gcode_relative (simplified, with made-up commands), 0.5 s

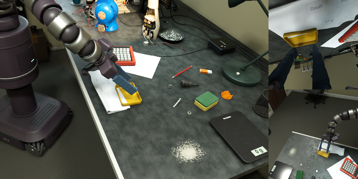R 791 -95 70, 45 51 -73, -68 72 9, 68. Camera 1069 -870 713, -23 73 -65, 93 36 8

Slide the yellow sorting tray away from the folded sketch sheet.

G91 G1 X-0.5 Y4.0 Z-15.8 A-1.1 B-0.9 C-1.3 S67.5
